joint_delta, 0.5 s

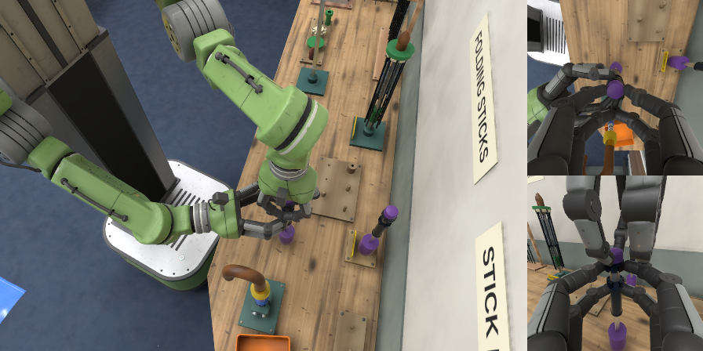R joints -1 -33 35 70 121 -45 -15, 513 -43 177, 80 60 -4, 60 -80 0, 21, tips 19 -19 146, 18 18 145, -18 14 144, -18 -13 144. L joints -30 14 49 45 51 -137 -86, 522 -57 217, 0 1 -100, 98 21 1, 17, tips 20 16 146, 18 -17 146, -18 -5 142, -18 6 142. Torso joints 776. Base. Camera 633 -322 832, -26 43 -87, 88 48 -2

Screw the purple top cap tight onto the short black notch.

R499499500501500501500502t500499500i500501500m500501500r500499500 L501501501499502498496502t500501500i500499500m500499500r500501500
